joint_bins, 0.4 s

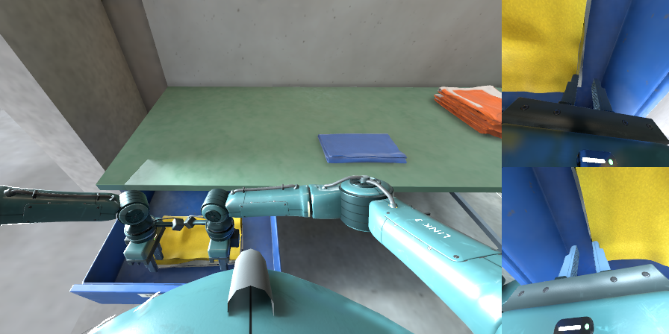R joints 61 1 -98 81 76 -80 -6, 316 74 704, -23 -1 -97, 97 -2 -23, 26. L joints 80 55 -122 110 81 -62 -34, 310 266 706, -23 0 -97, -97 1 23, 26. Torso joints 355. Base. Head 0 45. Camera 111 0 1286, 71 0 -71, 0 -100 0

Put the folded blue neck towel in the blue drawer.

136 131 132 143 129 121 138 61 143 136 126 143 129 122 133 60 128 128 128 128 128 128
